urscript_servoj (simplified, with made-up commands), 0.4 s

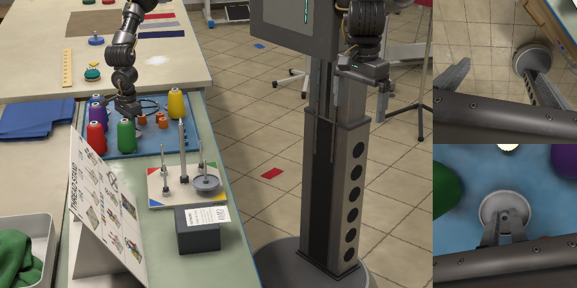R joints 75 52 -121 85 -46 -6 -59, 452 -458 27, 0 0 -100, 3 -100 0, 17. L joints -14 124 12 125 -66 24 138, 367 478 412, 0 0 -100, 0 -100 0, 110. Torso joints 894. Base. Camera 1360 1268 984, -53 -71 -47, -79 61 -3
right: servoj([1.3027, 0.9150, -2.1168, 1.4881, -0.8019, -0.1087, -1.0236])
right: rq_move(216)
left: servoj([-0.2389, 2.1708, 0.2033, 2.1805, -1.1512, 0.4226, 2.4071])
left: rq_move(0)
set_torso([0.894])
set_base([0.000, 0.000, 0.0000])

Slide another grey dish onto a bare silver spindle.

right: servoj([1.4111, 0.9664, -2.0755, 1.7614, -0.9580, -0.2050, -0.8393])
right: rq_move(255)
left: servoj([-0.2410, 2.1711, 0.2033, 2.1779, -1.1506, 0.4227, 2.4053])
set_base([0.000, 0.000, -0.0003])
